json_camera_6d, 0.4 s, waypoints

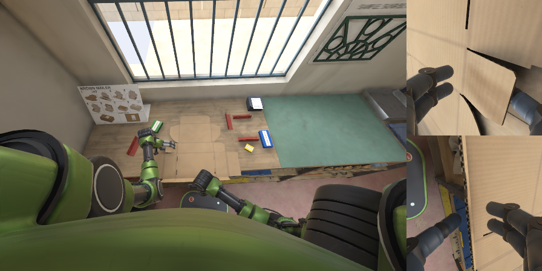R -2 278 850, -3 0 100, -5 -100 0, 30, tips 0 -24 145, 12 22 146, -12 23 147. L -235 91 983, 67 32 67, -74 36 57, 49, tips 0 34 146, 12 -33 146, -12 -33 146. Base. Camera 948, 0 -47 -88
{"right": {"position": [-0.002, 0.278, 0.850], "rotation": [-0.998, 0.050, -0.027, -0.050, -0.999, 0.002], "gripper": 0.030, "thumb": [0.000, -0.024, 0.145], "index": [0.012, 0.022, 0.146], "middle": [-0.012, 0.023, 0.147]}, "left": {"position": [-0.235, 0.091, 0.983], "rotation": [0.057, 0.878, -0.476, -0.739, 0.357, 0.570], "gripper": 0.049, "thumb": [0.000, 0.034, 0.146], "index": [0.012, -0.033, 0.146], "middle": [-0.012, -0.033, 0.146]}, "base": [0.000, 0.000, 0.000]}

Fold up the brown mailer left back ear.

{"right": {"position": [-0.004, 0.259, 0.802], "rotation": [-0.991, 0.116, -0.071, -0.115, -0.993, -0.009], "gripper": 0.029, "thumb": [0.000, -0.024, 0.146], "index": [0.012, 0.022, 0.147], "middle": [-0.012, 0.023, 0.147]}, "left": {"position": [-0.235, 0.091, 0.983], "rotation": [0.057, 0.878, -0.476, -0.740, 0.357, 0.570], "gripper": 0.049, "thumb": [0.000, 0.034, 0.145], "index": [0.012, -0.033, 0.146], "middle": [-0.012, -0.033, 0.146]}, "base": [0.000, 0.000, 0.001]}
